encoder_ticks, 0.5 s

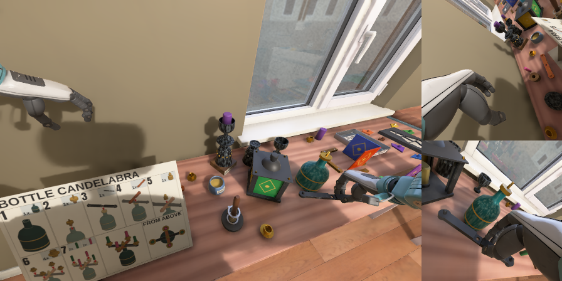R joints 71 96 -75 124 48 -47 58, 466 -440 72, 2 -1 -100, 98 -18 2, 13, tips 14 29 125, 21 57 126, 4 58 125. L joints 85 68 -33 106 85 -89 -20, 541 376 314, 23 23 -95, -70 71 0, 50, tips 15 -14 125, 21 -79 125, 4 -80 125. Torso joints 171. Base. Head 0 39. Camera 215 0 513, 77 0 -63, 0 -100 0
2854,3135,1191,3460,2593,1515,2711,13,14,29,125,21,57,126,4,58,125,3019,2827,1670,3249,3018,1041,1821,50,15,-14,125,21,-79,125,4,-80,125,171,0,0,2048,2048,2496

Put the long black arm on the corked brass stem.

2860,3142,1205,3465,2618,1504,2694,0,17,52,118,20,41,120,4,51,123,3018,2827,1670,3250,3018,1041,1821,50,15,-14,125,21,-79,125,4,-80,125,171,0,0,2048,2048,2496
